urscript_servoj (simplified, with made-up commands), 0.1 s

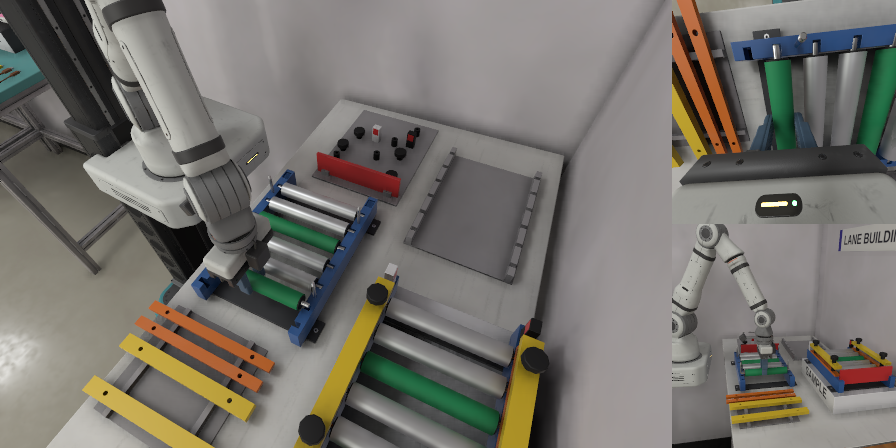R joints 26 20 130 0 30 -30, 409 -172 927, 0 0 -100, -6 100 0, 29. Torso joints 522. Base. Camera 726 -386 1501, -34 53 -78, 86 51 -3
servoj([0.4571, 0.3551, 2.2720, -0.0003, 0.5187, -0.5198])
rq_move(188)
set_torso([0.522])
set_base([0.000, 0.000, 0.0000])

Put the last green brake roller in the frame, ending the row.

servoj([0.4550, 0.3702, 2.2782, 0.0005, 0.4974, -0.5182])
rq_move(253)
set_base([0.000, 0.000, 0.0001])
